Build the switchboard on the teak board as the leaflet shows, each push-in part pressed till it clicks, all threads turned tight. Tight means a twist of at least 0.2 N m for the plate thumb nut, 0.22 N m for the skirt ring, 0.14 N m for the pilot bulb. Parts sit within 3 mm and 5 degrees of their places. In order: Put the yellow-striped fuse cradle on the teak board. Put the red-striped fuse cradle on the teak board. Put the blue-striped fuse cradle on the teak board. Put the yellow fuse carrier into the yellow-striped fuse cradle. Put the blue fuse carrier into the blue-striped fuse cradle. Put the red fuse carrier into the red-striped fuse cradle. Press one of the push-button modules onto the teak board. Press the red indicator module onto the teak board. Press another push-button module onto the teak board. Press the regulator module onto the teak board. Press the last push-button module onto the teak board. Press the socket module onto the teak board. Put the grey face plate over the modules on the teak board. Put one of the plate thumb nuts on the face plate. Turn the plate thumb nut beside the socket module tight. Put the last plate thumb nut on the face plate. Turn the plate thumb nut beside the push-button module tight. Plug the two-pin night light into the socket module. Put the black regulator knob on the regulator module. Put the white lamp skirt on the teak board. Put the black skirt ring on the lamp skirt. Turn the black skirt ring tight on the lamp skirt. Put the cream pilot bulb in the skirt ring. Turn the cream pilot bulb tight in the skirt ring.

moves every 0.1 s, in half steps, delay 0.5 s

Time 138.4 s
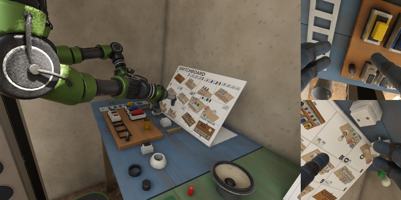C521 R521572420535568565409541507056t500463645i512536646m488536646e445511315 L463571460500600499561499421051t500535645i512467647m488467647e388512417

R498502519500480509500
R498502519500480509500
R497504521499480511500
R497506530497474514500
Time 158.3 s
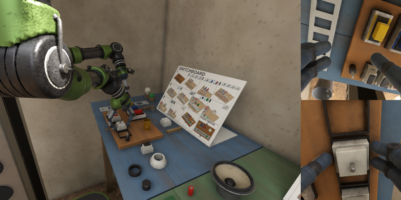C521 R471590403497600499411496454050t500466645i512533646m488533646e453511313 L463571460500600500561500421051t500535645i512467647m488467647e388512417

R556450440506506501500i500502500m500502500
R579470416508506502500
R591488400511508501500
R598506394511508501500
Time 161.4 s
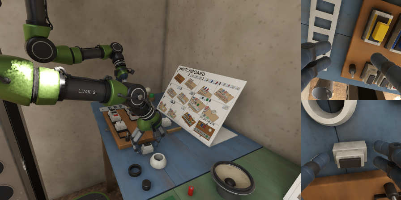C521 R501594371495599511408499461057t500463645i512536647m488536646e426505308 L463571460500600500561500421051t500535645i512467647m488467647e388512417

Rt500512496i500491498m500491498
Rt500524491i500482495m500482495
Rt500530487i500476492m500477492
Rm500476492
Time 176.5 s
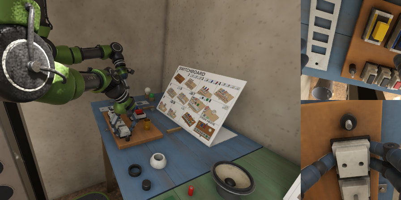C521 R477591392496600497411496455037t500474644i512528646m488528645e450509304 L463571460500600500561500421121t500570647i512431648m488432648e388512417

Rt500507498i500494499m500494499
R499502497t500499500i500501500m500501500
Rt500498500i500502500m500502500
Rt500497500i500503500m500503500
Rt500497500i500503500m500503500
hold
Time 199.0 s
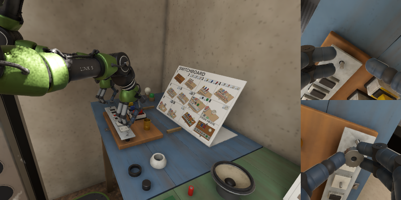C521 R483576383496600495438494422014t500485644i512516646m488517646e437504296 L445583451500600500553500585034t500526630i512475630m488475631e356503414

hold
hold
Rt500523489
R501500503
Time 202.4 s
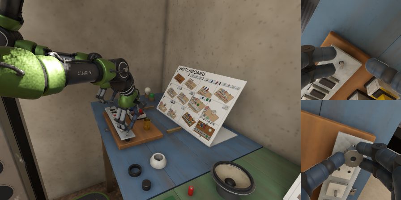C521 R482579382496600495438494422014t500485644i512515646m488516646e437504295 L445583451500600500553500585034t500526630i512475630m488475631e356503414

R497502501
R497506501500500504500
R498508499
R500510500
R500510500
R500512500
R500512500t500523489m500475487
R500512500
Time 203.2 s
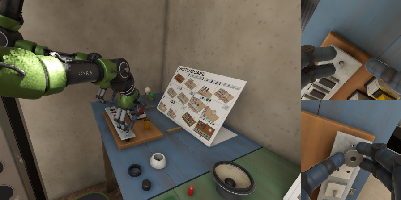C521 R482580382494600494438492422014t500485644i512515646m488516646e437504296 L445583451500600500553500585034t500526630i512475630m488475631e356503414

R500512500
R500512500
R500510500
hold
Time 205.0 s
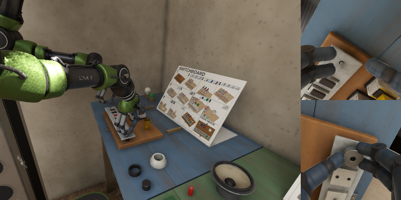C521 R482584382493600495433492426014t500484644i512515646m488516645e437505297 L445583451500600500553500585034t500526630i512475630m488475631e356503414

R503500499500598500500t500518492i500482492m500481492
R502500501500572500500t500506498i500493498m500493498
R502500501t500499500i500501500m500501500
Rt500498500i500502500m500502500
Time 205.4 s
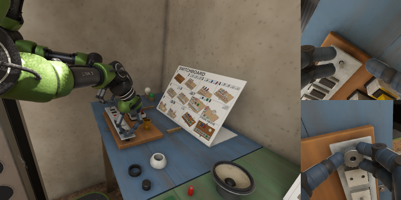C521 R482584382491600500405492470014t500485644i512515646m488516645e442506298 L445583451500600500553500585034t500526630i512475630m488475631e356503414

Rt500497500i500502500m500502499
Rt500496500i500502499m500502499
Ri500502499m500502499
Rm500502500
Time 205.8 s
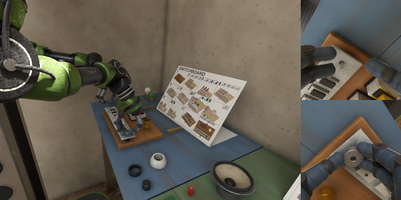C521 R482584381493600504402492519015t500484644i512516646m488517646e445508302 L445583451500600500553500585034t500526630i512475630m488475631e356503414

R500500500500492500500m500500501
R499500502499458497500m500499500
R497500501498418495500
R497500501497386492500
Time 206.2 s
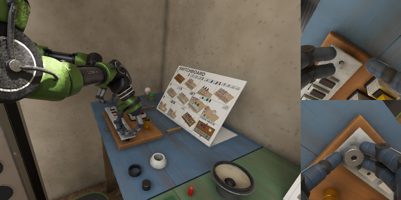C521 R482584382493600504403492522023t500480644i512520646m488520645e446508303 L445583451500600500553500585034t500526630i512475630m488475631e356503414

R497498501501372489500i500499500
R499498502503376490500t500499500i500501500m500501500
R498498499504384491500t500498501i500501501m500502501
R499498502506406492500t500498501i500502501
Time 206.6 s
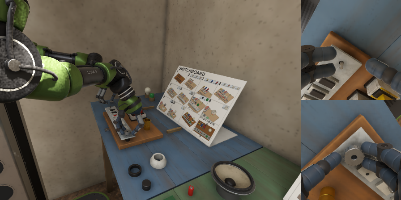C521 R482584382493600503401492512025t500479645i512521646m488521646e446508302 L445583451500600500553500585034t500526630i512475630m488475631e356503414

R501498503505440494500t500498501m500502501
hold
Rt500499500
hold
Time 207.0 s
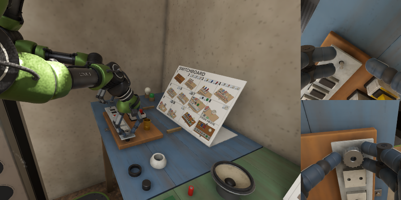C521 R482585382497600498415496447025t500479645i512521646m488520645e442505296 L445583451500600500553500585034t500526630i512475630m488475631e356503414

hold
R492500489
R485500480
R492500463
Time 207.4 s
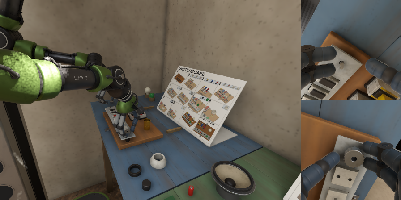C521 R482584382500600500438500422029t500477646i512522646m488522646e437503293 L445583451500600500553500585034t500526630i512475630m488475631e356503414

R501500452
R497500443500500500500
R479502443
R456502458t500506499
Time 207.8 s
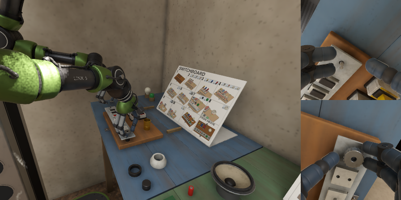C521 R482584382500600500438500422029t500476645i512522646m488522646e437503293 L445583451500600500553500585034t500526630i512475630m488475631e356503414

R442502483t500508498
R447498517t500505499
R462498542t500502500
R492500554t500499500
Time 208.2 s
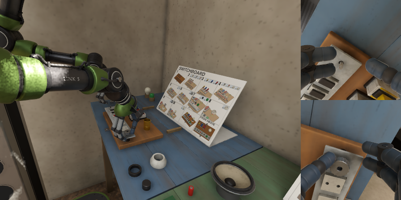C521 R481584375500600500438500422035t500471646i512522646m488522646e433500290 L445583451500600500553500585034t500526630i512475630m488475631e356503414

R516500554
R540500537t500497500
R555498516t500493502
R555500482t500491502
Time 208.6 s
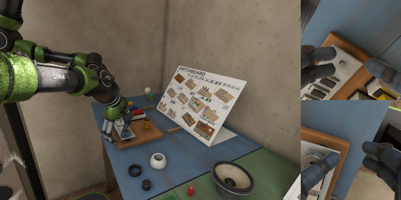C521 R473584372500600500438500422028t500478645i512523646m488522646e438497282 L445582451500600500553500585034t500526630i512475630m488475631e356503414

R548502452t500493502
R517502437
R488502438t500504500
R458502458t500506499
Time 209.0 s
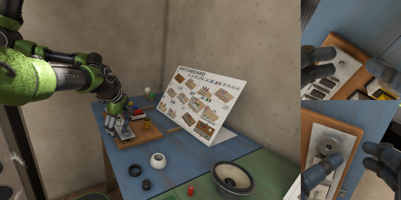C521 R475584380500600501438500422024t500482644i512523646m488522646e443501287 L445583451500600500553500585034t500526630i512475630m488475631e356503414

R443502481t500509499
R444500515t500509498
R459498542t500506499
R489500555t500502499
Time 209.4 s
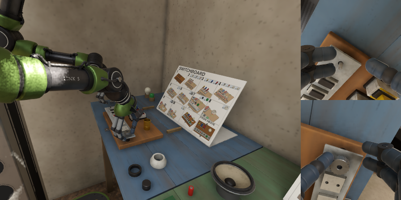C521 R481584375500600500438500421037t500468647i512523646m488522646e433500290 L446583451500600500553500585034t500526630i512475630m488475631e356503414

R516500554t500499500
R541500535
R555500511t500495501
R553500482t500493502
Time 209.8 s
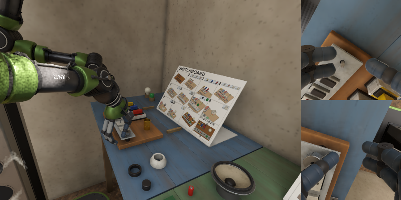C521 R473584372500600500438500422029t500477645i512523646m488522646e438497282 L445582451500600500553500585034t500526630i512475630m488475631e356503414

R543502452
R516502439
R488502438t500505499
R459502456t500507499
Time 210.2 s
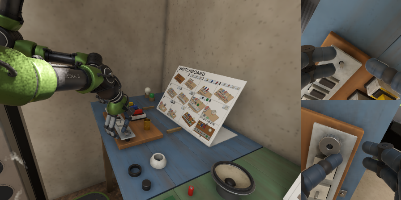C521 R475584381500600501438500422025t500481644i512523646m488522646e443501287 L445583451500600500553500585034t500526630i512475630m488475631e356503414

R443502479t500509498
R444498515t500509498
R458498542t500506499
R487498554t500501500
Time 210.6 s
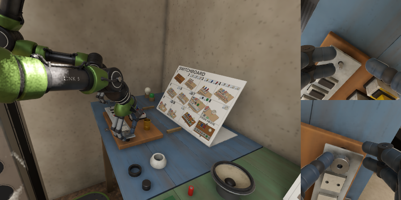C521 R481584375500600500438500421037t500468647i512523646m488522646e433500290 L445583451500600500553500585034t500526630i512475630m488475631e356503414

R517500553t500498500
R541500535
R555500516t500496501
R552500507t500494502
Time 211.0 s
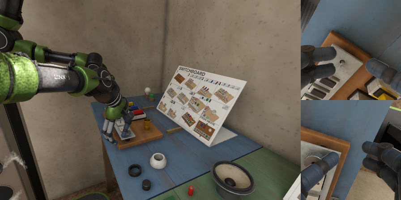C521 R473584372500600500438500422028t500477645i512523646m488522646e438497282 L445582451500600500553500585034t500526630i512475630m488475631e356503414

R545502504t500496501
R527502504
R513500504t500501500
hold
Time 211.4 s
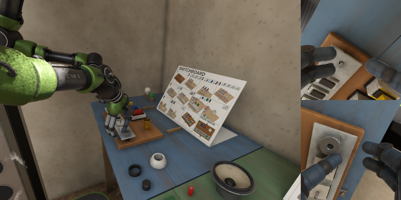C521 R475584381500600501438500422025t500480644i512523646m488522646e442501287 L445583451500600500553500585034t500526630i512475630m488475631e356503414

Rt500502500
hold
hold
hold
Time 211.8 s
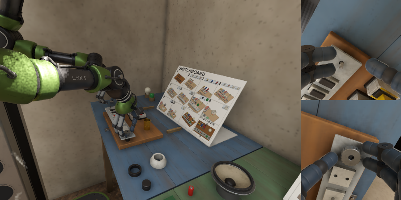C521 R481584382500600500438500422031t500474646i512523646m488522646e437503292 L445583451500600500553500585034t500526630i512475630m488475631e356503414

hold
hold
hold
R493500492
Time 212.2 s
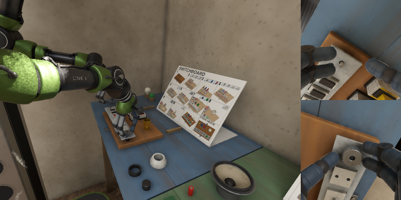C521 R482584382500600500438500422030t500476646i512523646m488522646e437503293 L445583451500600500553500585034t500526630i512475630m488475631e356503414

R489500481
R494500466
R503500453
R498500444t500502499
R479502443t500505498
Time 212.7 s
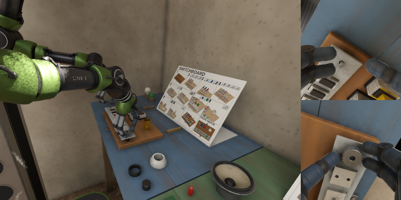C521 R482584382500600500438500422029t500476646i512523646m488522646e437503293 L445583451500600500553500585034t500526630i512475630m488475631e356503414

R458502459t500507498
R442502483t500508498
R447498517
R462498542t500501500
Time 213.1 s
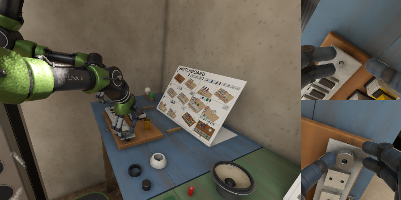C521 R481584378500600500438500422034t500472647i512523646m488522646e435501290 L445583451500600500553500585034t500526630i512475630m488475631e356503414

R491498556t500499501
R516500554t500498501
R541500535
R554500513t500495501
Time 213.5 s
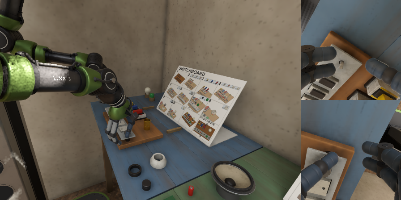C521 R476585371500600500438500422029t500476645i512523646m488522646e434497283 L445583451500600500553500585034t500526630i512475630m488475631e356503414

R555500482t500493501
R547502454t500494501
R519502438
R489502437t500504499
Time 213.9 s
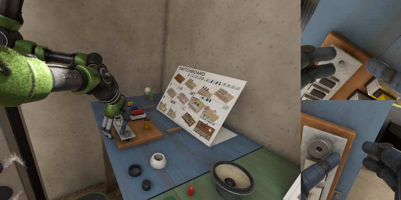C521 R473584378500600500438500422025t500480644i512523646m488522646e444500285 L445583451500600500553500585034t500526630i512475630m488475631e356503414

R459502456t500507499
R443502481t500509499
R446498516t500507499
R460498541
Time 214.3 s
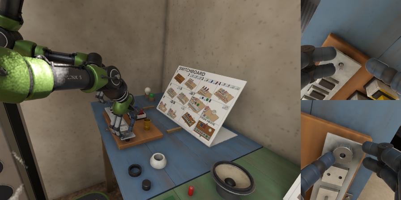C521 R480584379500600500438500421035t500470646i512523646m488522646e435501290 L445583452500600500553500585034t500526630i512475630m488475631e356503414

R490500553t500501500
R517500553t500499500
R541500535
R554500517t500495501
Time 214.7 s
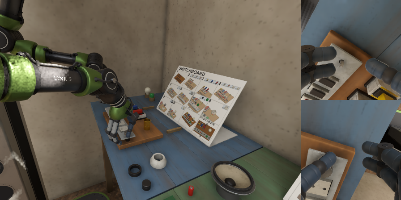C521 R477585371500600500438500422031t500474646i512523646m488522646e434497284 L446583451500600500553500585034t500526630i512475630m488475631e356503414

R553500510t500492502
R547502505t500493502
R529502505t500498500
Rt500501500
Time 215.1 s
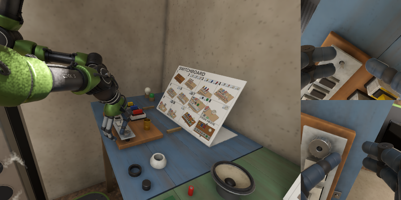C521 R473584378500600500438500422025t500480645i512523646m488522646e443500285 L445583451500600500553500585034t500526630i512475630m488475631e356503414

hold
R500498500t500502499
hold
Rt500501500
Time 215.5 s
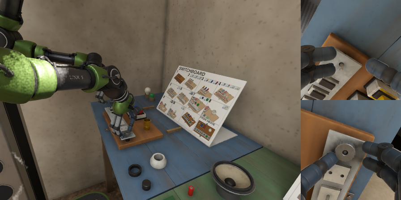C521 R480584381500600500438500421032t500474646i512523646m488522646e438502291 L445583451501600500553500585034t500526630i512475630m488475631e356503414

R500500500
Rt500501500i500499500m500499500
R500500500500502500500t500505498i500496499m500496499
Rt500501500i500499500m500499500
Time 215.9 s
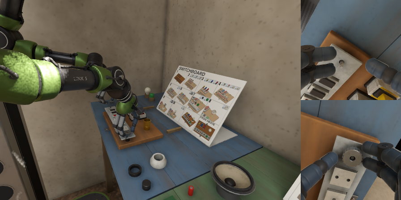C521 R482585382500600500438500422031t500475646i512523646m488522646e437503293 L445583451500600500553500585034t500526630i512475630m488475631e356503414

R498500499500500500500m500501500
R498500499500498500500t500503501i500496501m500496501
hold
R498500499500498500500t500505500i500495500
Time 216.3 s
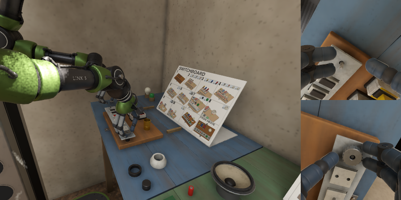C521 R482584382500600500438500422030t500476646i512522646m488522646e437503293 L445583451500600500553500585034t500526630i512475630m488475631e356503414

Rt500505500i500494500m500494500
Rt500501500i500499500m500498500
Rt500511495i500491496m500491496
Rt500521490i500484493m500484493
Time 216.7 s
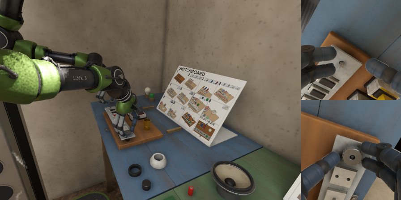C521 R481584382500600500438500422026t500478645i512521647m488521646e437503293 L445583451500600500553500585034t500526630i512475630m488475631e356503414

Rt500524488i500482492m500482492
R501500498500514500500
R499500497500538500500t500523489i500481492m500482492
R501498498500560500500i500480492
R501498498500574500500t500524488m500482492
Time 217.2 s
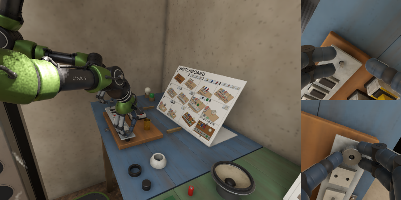C521 R481584382500600500438500421016t500482645i512515647m488515647e437503293 L445583451500600500553500585034t500526630i512475630m488475631e356503414

R502498496501580498500
R502498496501584498500
R502498496501584498500
R502498496498584499500
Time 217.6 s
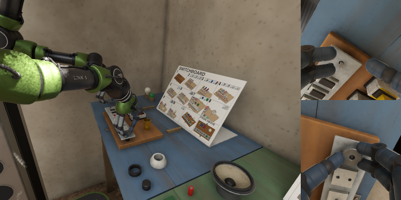C521 R481585382500600500431500428014t500483644i512515646m488514646e438503293 L445583451500600500553500585034t500526630i512475630m488475631e356503414

R499498497498582499500t500521490i500482492m500484493
R499498497498582499500t500522490
R499498497498568499500t500511496i500490497m500491497
Rt500501500i500499500m500499500
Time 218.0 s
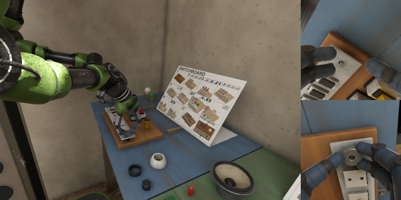C521 R482585382500600500407500464014t500483644i512515646m488514646e444505294 L445583451500600500553500585034t500526630i512475630m488475631e356503414

R499498497498520499500t500499500i500501500m500501500
Rt500498500i500502500m500502500
Rt500497499i500503499m500503499
Ri500503499
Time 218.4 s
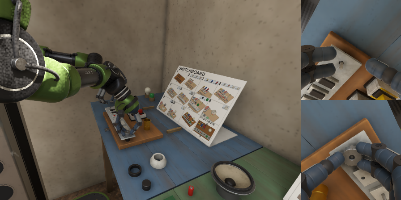C521 R482585382500600500400500509014t500483644i512515646m488514646e448507300 L445583451500600500553500585034t500526630i512475630m488475631e356503414

Rt500498500i500503500
Rt500501500m500501500
R500500500502478501500t500501500
R499500502502438501500
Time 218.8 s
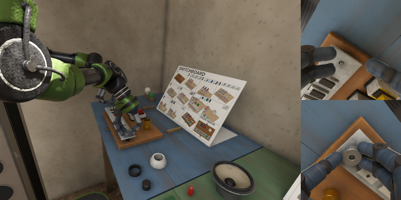C521 R482584381500600500403500523020t500481645i512517647m488517647e449508303 L445583451500600500553500585034t500526630i512475630m488475631e356503414

R500500500500398500500t500499500i500502500m500502500
R499498502500374500500t500498501
R498498499501374498500
R499498502503384499500t500498501m500501501
R499498502503396499500t500500501i500499500
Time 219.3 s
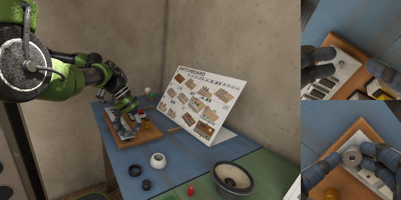C521 R482585381500600500402500521023t500480644i512520647m488519646e449508303 L445583451500600500553500585034t500526630i512475630m488475631e356503414

R503498504504420500500t500504500i500495500m500496500
R503498504503452499500t500505500m500495500
R504498502503478499500t500506500i500495500m500495500
Rt500499500i500495500m500495500
